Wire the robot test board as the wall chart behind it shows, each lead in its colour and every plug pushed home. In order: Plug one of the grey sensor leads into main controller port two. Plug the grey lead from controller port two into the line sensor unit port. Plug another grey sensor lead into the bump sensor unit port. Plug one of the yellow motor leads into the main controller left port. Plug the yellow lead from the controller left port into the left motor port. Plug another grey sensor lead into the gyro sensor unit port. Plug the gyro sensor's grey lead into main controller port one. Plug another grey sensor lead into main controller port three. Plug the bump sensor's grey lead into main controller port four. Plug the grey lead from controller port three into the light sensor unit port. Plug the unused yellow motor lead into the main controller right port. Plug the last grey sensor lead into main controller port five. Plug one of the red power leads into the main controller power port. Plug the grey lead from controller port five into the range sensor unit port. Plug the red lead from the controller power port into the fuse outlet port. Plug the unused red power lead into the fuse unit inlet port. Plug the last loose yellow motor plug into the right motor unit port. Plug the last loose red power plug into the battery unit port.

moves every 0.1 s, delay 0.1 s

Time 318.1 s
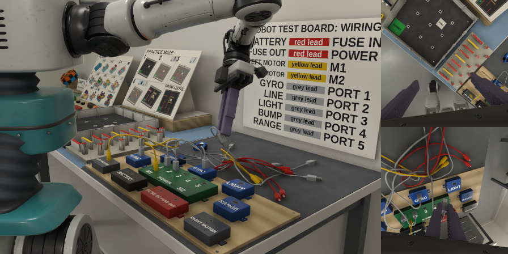C515 R516562456476584451540463416013e528484417 L410515540500600500600500497128e342459512

R462501499507491527500
R468507500507493523500
R476515500506495517500
R485520500504498510500
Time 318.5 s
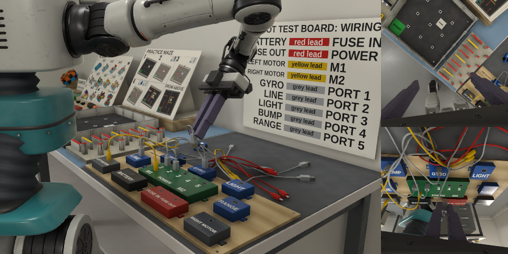C515 R500563456451574454561491421013e529486417 L410514540500600500600500497128e342459512

R493522499502499505500
R498517499
R500510500
R500505500
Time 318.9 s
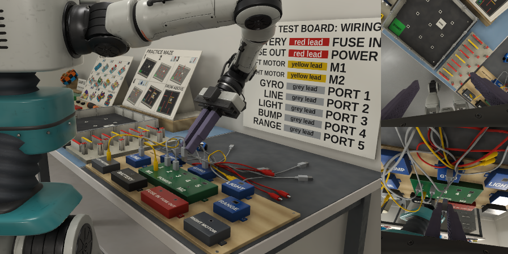C515 R496571456444570455563501422013e530488420 L410515540500600500600500497128e342459512

hold
hold
hold
R501507502e501504500
